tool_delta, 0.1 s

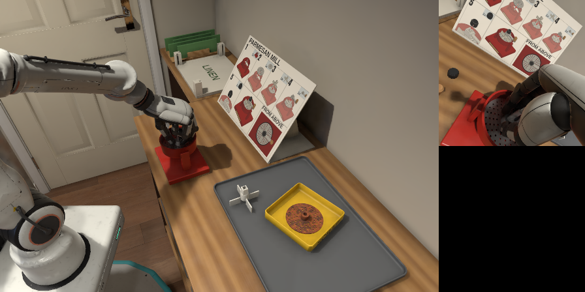R -162 678 817, -2 100 3, 94 1 34, 10, tips 22 51 176, 34 82 178, 9 83 178, -15 61 80, -31 59 72. Camera 786, -3 66 75, 100 4 0

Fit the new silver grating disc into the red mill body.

R499500504500500500490t501512496i499493498m500495498r500500500l501500501
